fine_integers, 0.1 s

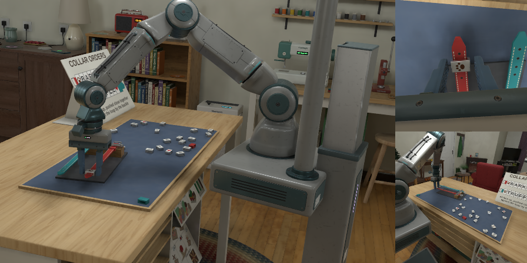R 471 353 57, 0 -1 -100, 94 35 0, 38. Camera -403 1466 601, 42 -86 -28, -89 -45 6
47125,35270,5663,17852,25813,-107,3799

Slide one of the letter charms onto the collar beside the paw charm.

47172,35033,6764,17961,25727,-110,3799
